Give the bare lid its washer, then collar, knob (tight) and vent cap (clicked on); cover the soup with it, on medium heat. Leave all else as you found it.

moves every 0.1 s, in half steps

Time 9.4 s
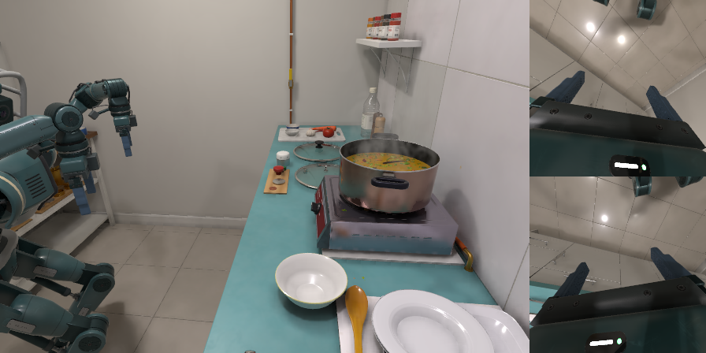C525 R386592425500600501464499593110e339554368 L375591518501600500464500593110e322550570

hold
B502500498
B508498494
B516497489
B524495483
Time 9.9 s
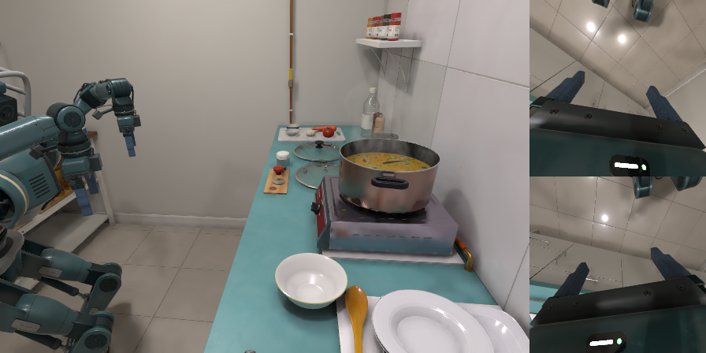C525 R389592423500600501467499594110e341554367 L380591516501600500466500594110e327550570

B531494477
B538492472
B544490467
B550488462
B555487458
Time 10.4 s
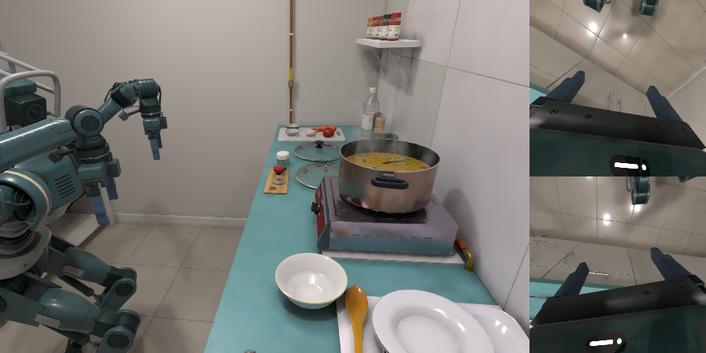C525 R405592413500600501478499598110e350554364 L408591506501600500478500598110e359550566

B560486456
B563485453
B566484450
B567484450
B569484449
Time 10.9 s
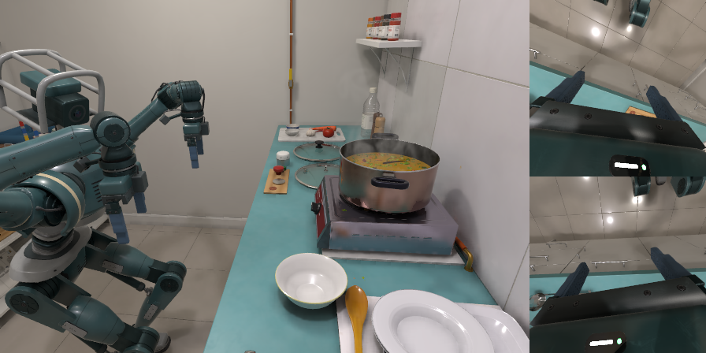C525 R428592394500600501497499600110e364554356 L448591485501600500496500600110e409550553

B569484449
B568484448
B566484450
B564485452
B561486455
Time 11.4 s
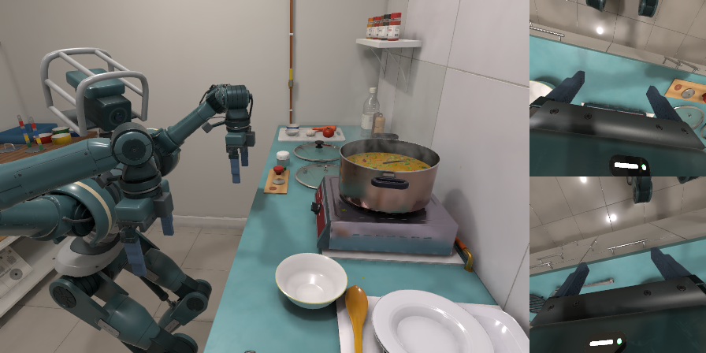C525 R447592371500600501515499599110e377554345 L484591456501600500515500599110e459550530

B557487457
B552488461
B546489465
B540491470
B534493475
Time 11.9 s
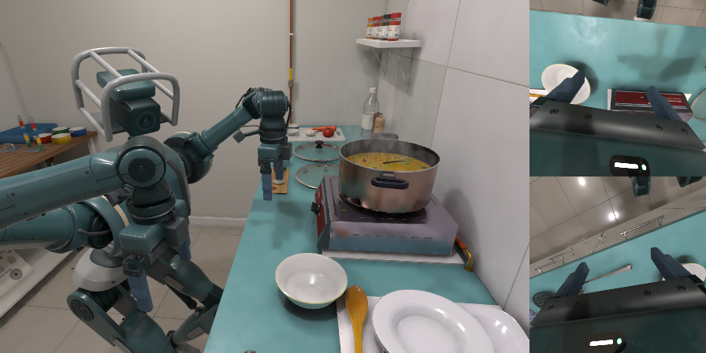C525 R457592353500600501528499596110e385554335 L504591433501600500527500596110e493550507

B526495481
B519496486
B511498492
hold
hold
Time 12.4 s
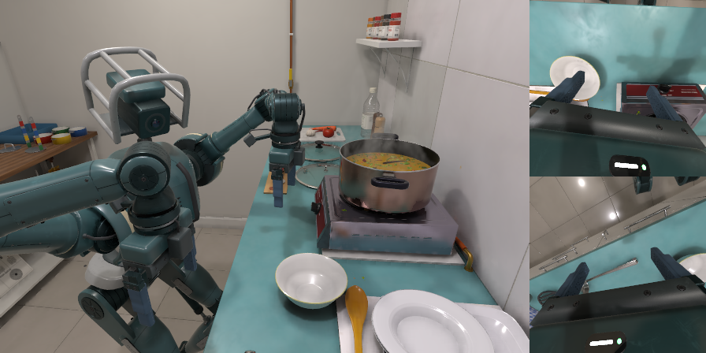C525 R460592346500600501532499595110e387554332 L511591425501600500532500595110e503550499

hold
hold
hold
hold
L498508527500518500495
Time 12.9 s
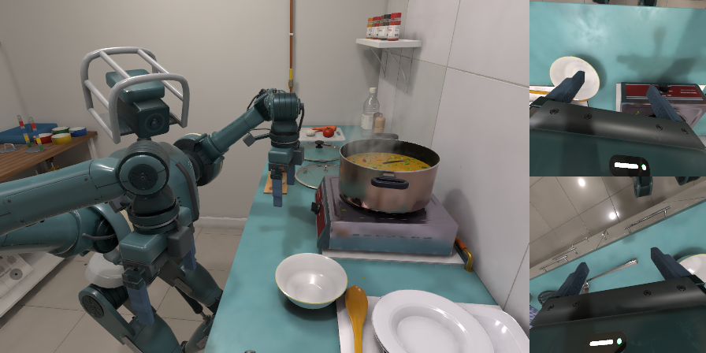C525 R460592347500600501532499595110e387554332 L510591425501600500533500594110e503550499

L497518555502538499488
L496528579503556501500
L494532593504568500492e511530586
L495534599504572500500
L496534601504572500493
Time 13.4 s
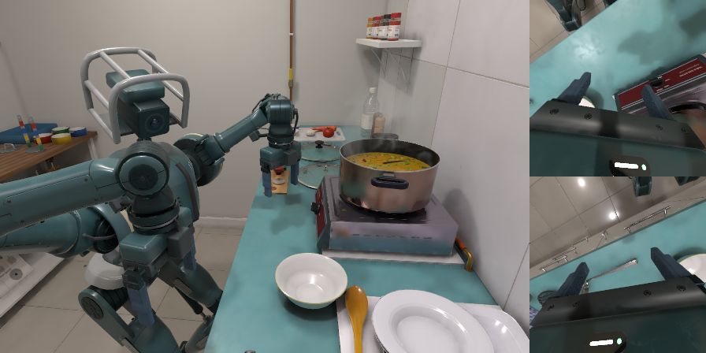C525 R460592347500600501532499595110e387554332 L509599449502600502580497561086e506557519

L496536603504572500500
L496534601504572500493e486544592
L493534600506572500500e477542591
L494534602506572500492e470548590
L496534601504572500500e461552589
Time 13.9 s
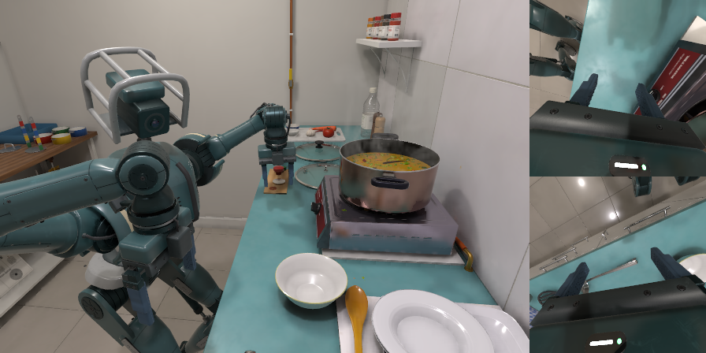C525 R460592347501600501532499595110e387554332 L508608474504600504600496504068e502570545

L496534601504572500493e449552587
L496536601506574500500
L495536599507574501493
L493534600505574502500
L493534600504572500492
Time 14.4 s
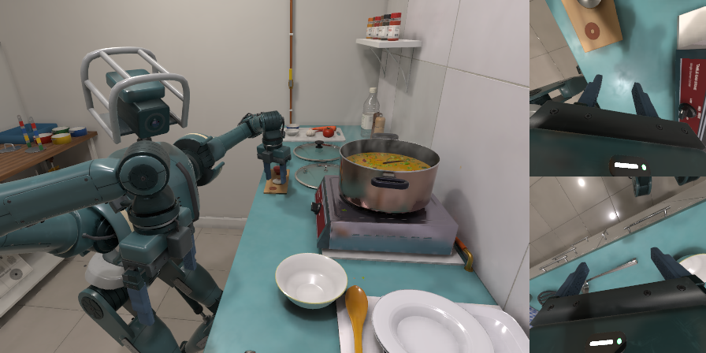C525 R460592347500600501532499595110e387554332 L507619504507600504576497435049e484585568

L496534597504574500500
L496534590506572500500
L496536571504554500500
L496538549502534499500
L499532524502516499500
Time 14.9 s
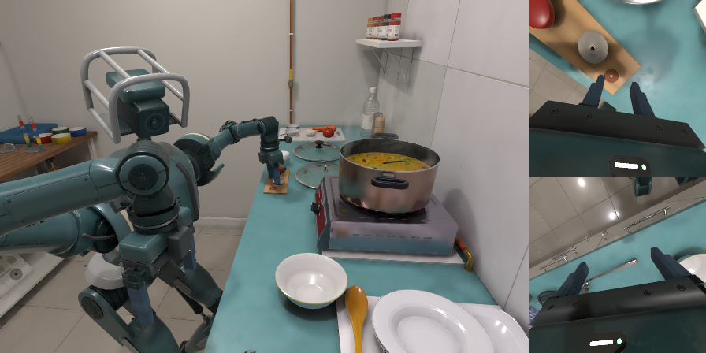C525 R460592347500600501532499595110e387554332 L506628523510599503536499407045e460596580

L500524506502506499497
L500514500
hold
hold
hold
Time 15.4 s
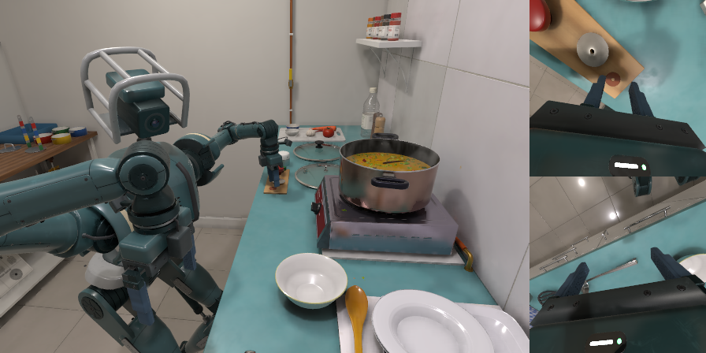C525 R460592347500600501532499595110e387554332 L506631523510599504535500406042e458596580

hold
hold
L501502502
L500506504
L498508505
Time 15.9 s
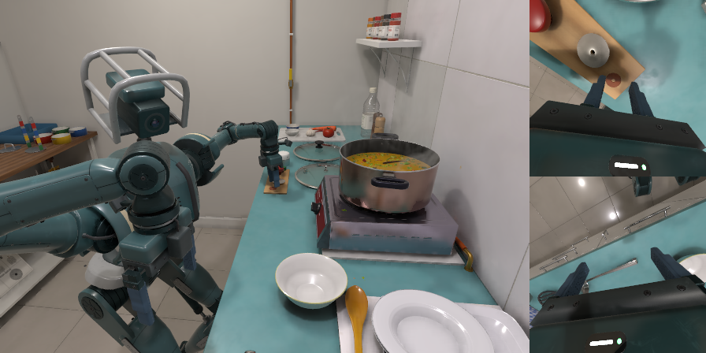C525 R460592347500600501532499595110e387554332 L506632524510599504535500406042e457596581

L496508506500498500500
L496510506
L498510505
L499510503e494510500
L500510500
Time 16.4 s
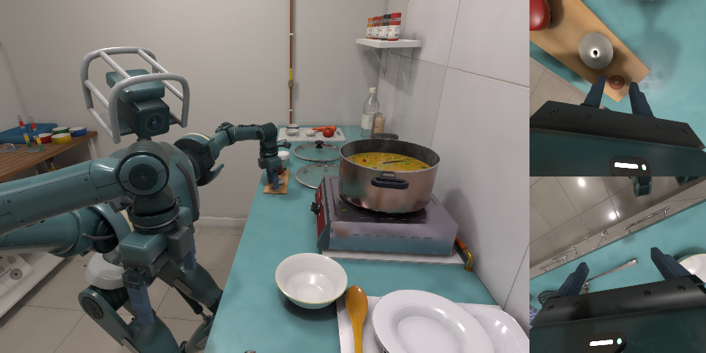C525 R460592347500600501532499595110e387554332 L505634525510599504536500407042e455598581

L500510500
L500512500
L500512500
L500512500
L500512500
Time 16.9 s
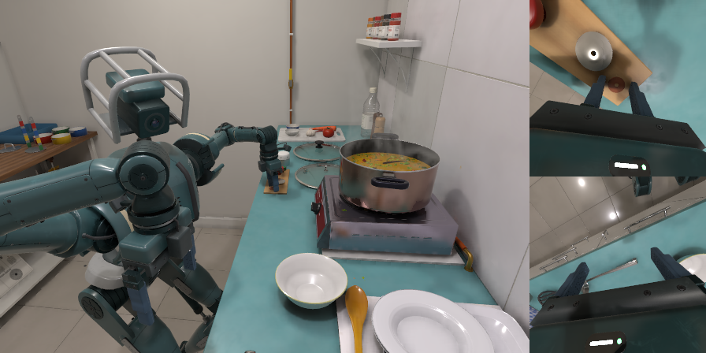C525 R460592347500600501532499595110e387554332 L505637525510599504536500407042e454598581

L500500500
hold
hold
hold
hold
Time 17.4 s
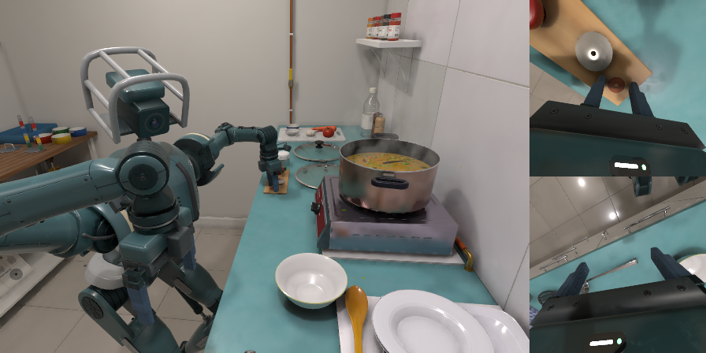C525 R460592347500600501532499595110e387554332 L505637525510599504536500407042e454598581

hold
L498500501500500500460
L498500501498500501460
L501500502498500501460
L501500502500500500467
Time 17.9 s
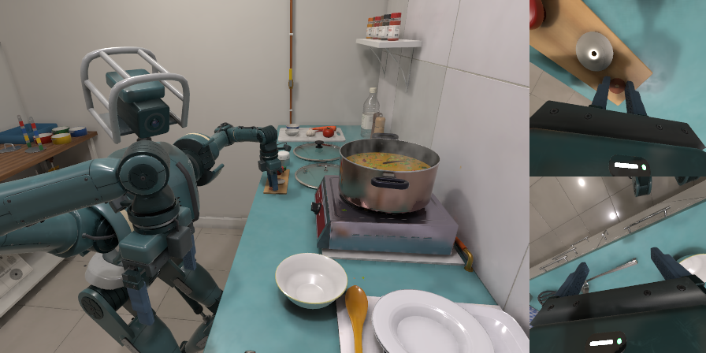C525 R460592347500600501532499595110e387554332 L505637525510599503536499407027e454598581

L500500500
hold
hold
hold
L500476500
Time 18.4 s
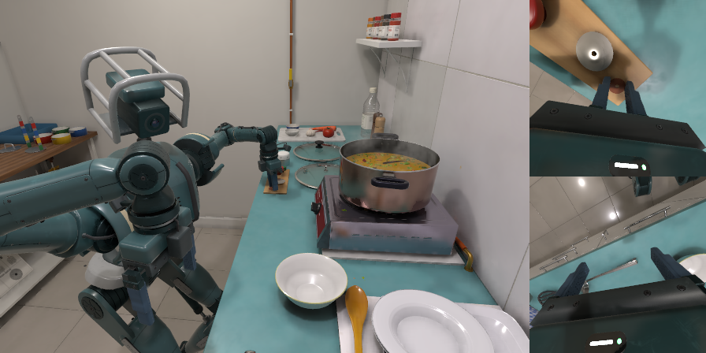C525 R460592347500600501532499595110e387554332 L505636525509599503536500407027e454598581

L505452502
L529444512
L555448523
L574464533
L584482537
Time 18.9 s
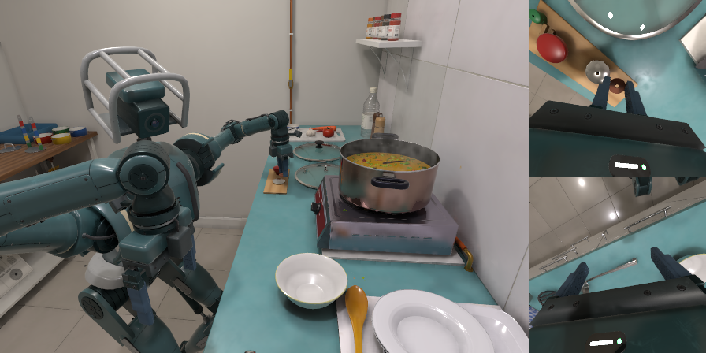C525 R460592347500600501532499595110e387554332 L517624531509600503536500407027e462595579

L589490539
L589490539
L587490540501502497500
L589490539
L589490538
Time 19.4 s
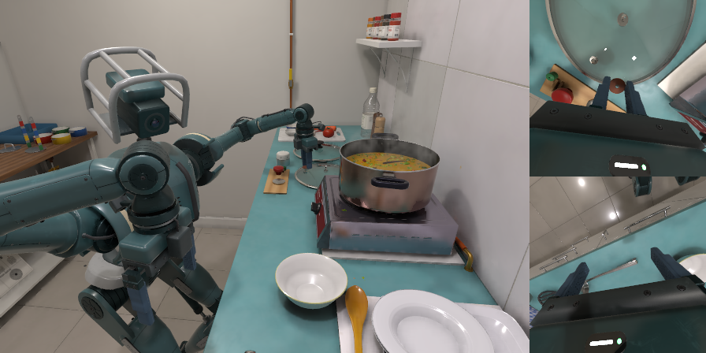C525 R460592347500600501532499595110e387554332 L542621541509600503535500406027e473592575

L586492536
L576496532
L561502527e534484478
L537510517
L514514507
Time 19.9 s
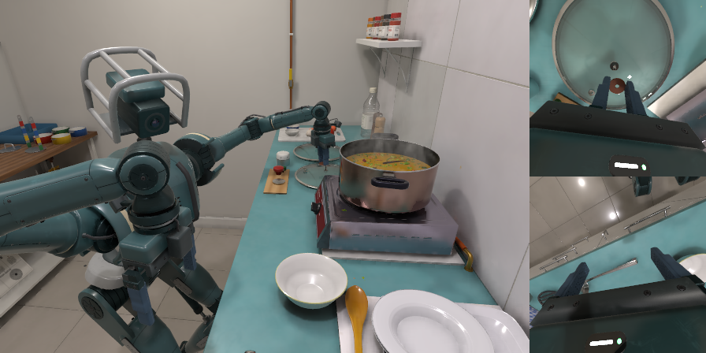C525 R460592347500600501532499595110e387554332 L557621548510599504535500406027e483588569

L503512503500502500500
hold
L499500498500500500500
L499500498
hold
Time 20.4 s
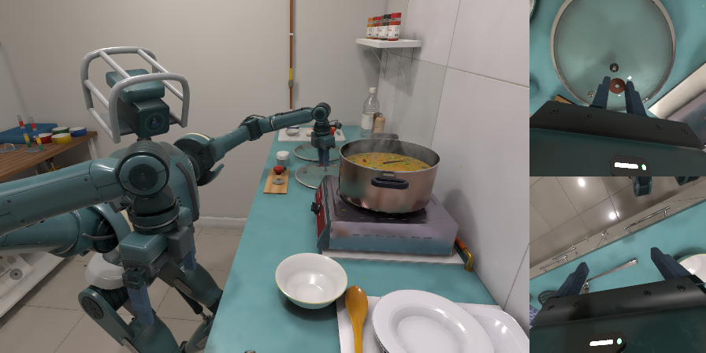C525 R460592347500600501532499595110e387554332 L557622548510599504535500406027e483589569

hold
L498500505
L496500510
L496500510
L497500508
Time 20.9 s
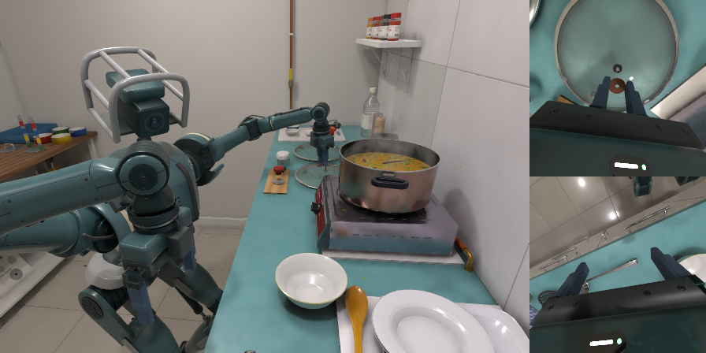C525 R460592347500600501532499595110e387554332 L556623550510599504535500406027e482589570

hold
hold
hold
hold
hold
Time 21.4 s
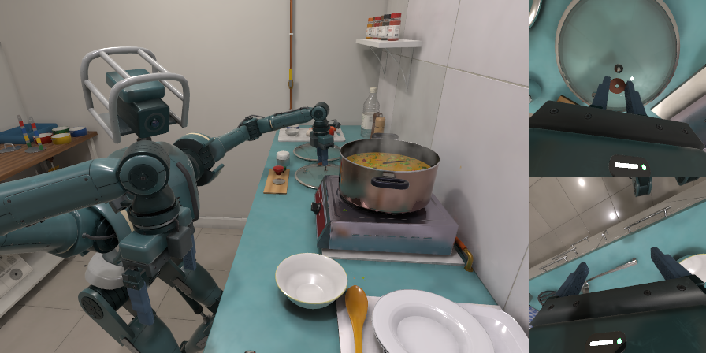C525 R460592347500600501532499595110e387554332 L556623550510599504535500406027e482589570

L503500501
L506500504
L509502505
L510502504
L510500504
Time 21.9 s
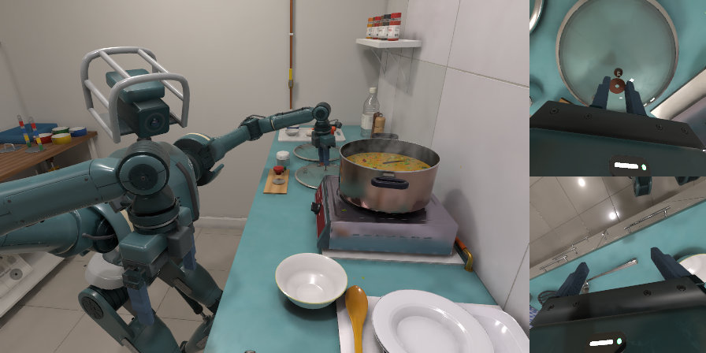C525 R460592347500600501532499595110e387554332 L558623551510599504535500406027e483589569

L510500504
L512502504
L512502504
L510500504
L508502503
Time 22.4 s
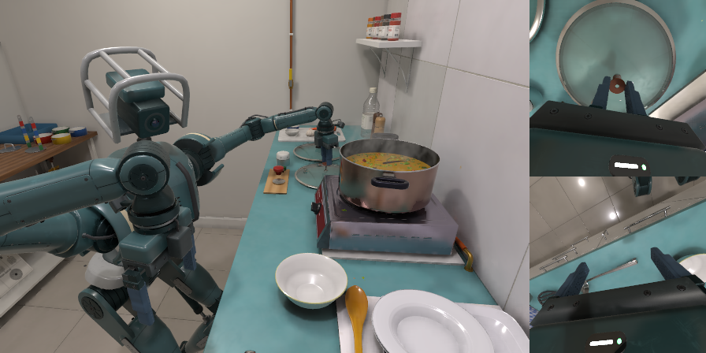C525 R460592347500600501532499595110e387554332 L561623552510599504535500406027e485588568

L505506502
L503510501
L500512500
L498512501
L500512500
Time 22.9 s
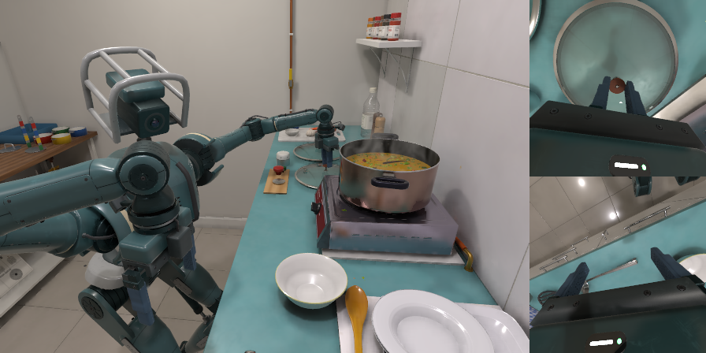C525 R460592347500600501532499595110e387554332 L562625553510599504535500406027e485589568

L500512500
L500512500
L500512500
L500512500
L500510500
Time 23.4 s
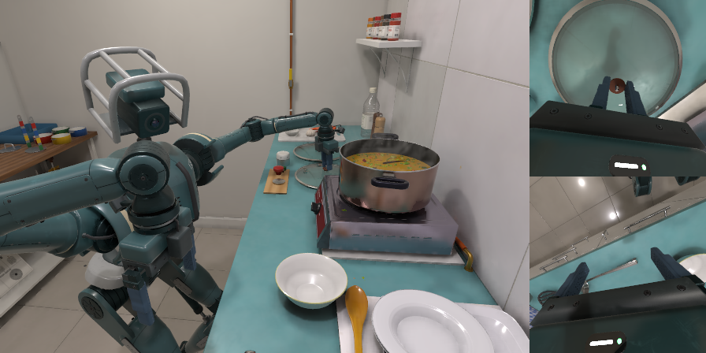C525 R460592347500600501532499595110e387554332 L562629552510599504535500406027e485590568

L500510500
L500512500
L500512500
L500512500
L500514500
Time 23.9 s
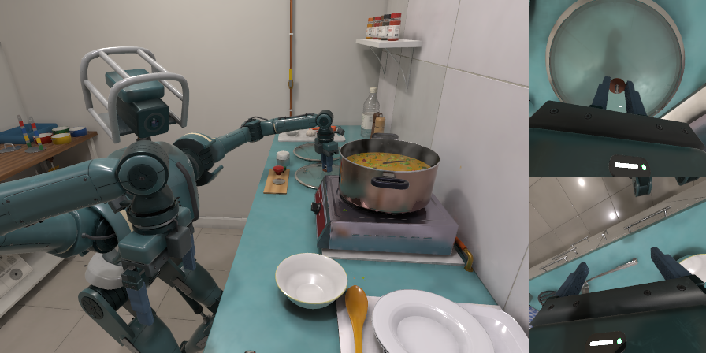C525 R460592347501600501532499595110e387554332 L562630552510599504535500406027e484590568

L500502500
hold
hold
hold
hold
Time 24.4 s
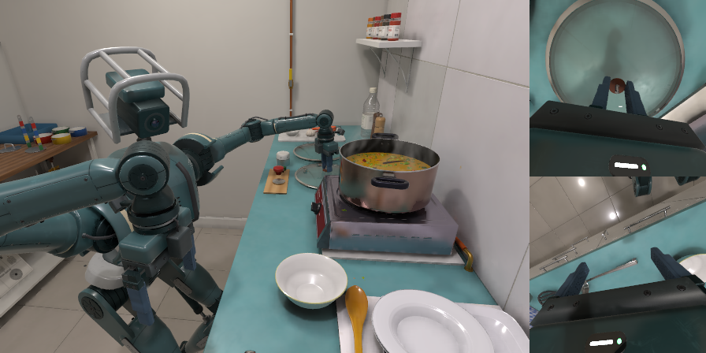C525 R460592347500600501532499595110e387554332 L562630552510599504535500406027e485590568

hold
L500502500500500500512
hold
hold
hold
